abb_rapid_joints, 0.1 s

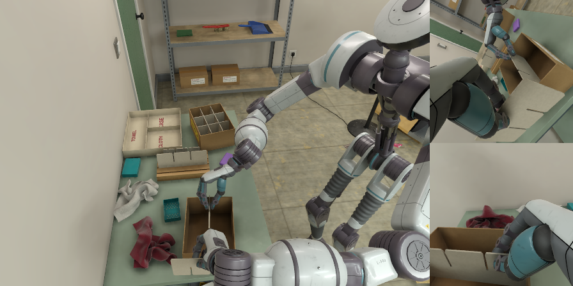R joints 42 38 -39 118 3 -70 98, 724 -139 126, 44 43 -79, 79 -60 11, 0, tips 21 49 153, 31 66 154, 6 68 154. L joints 85 26 -51 61 101 -82 -104, 878 93 232, 36 -28 -89, 51 86 -6, 0, tips 21 -49 153, 30 -66 154, 5 -67 154. Torso joints 508. Base. Camera 1051 492 1084, -37 -65 -67, -87 50 -1
T_ROB_R: MoveAbsJ [41.9,37.7,-38.5,117.9,3.3,-70.4,98.1], vmax, fine, tool0;
T_ROB_R: g_MoveTo 0.0;
T_ROB_R: Set_thumb [21.2,48.9,152.5];
T_ROB_R: Set_index [30.6,65.9,154.5];
T_ROB_R: Set_middle [5.7,67.6,154.1];
T_ROB_L: MoveAbsJ [85.3,25.8,-51.2,60.6,101.0,-81.7,-103.7], vmax, fine, tool0;
T_ROB_L: g_MoveTo 0.0;
T_ROB_L: Set_thumb [21.4,-48.5,152.5];
T_ROB_L: Set_index [29.9,-65.9,154.4];
T_ROB_L: Set_middle [5.3,-66.6,153.9];
Set_torso [508.5];
Set_base [0.0,0.0,0.0];

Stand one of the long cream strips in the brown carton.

T_ROB_R: MoveAbsJ [39.3,41.7,-36.6,120.4,5.0,-68.8,98.7], vmax, fine, tool0;
T_ROB_R: Set_thumb [24.2,70.7,144.1];
T_ROB_R: Set_index [29.2,50.1,147.6];
T_ROB_R: Set_middle [6.0,60.3,150.9];
T_ROB_L: MoveAbsJ [84.3,25.9,-51.7,64.9,100.3,-79.9,-100.3], vmax, fine, tool0;
T_ROB_L: Set_thumb [23.4,-68.6,144.5];
T_ROB_L: Set_index [28.7,-52.0,149.0];
T_ROB_L: Set_middle [6.0,-58.9,150.1];
Set_base [-0.1,0.0,0.0];
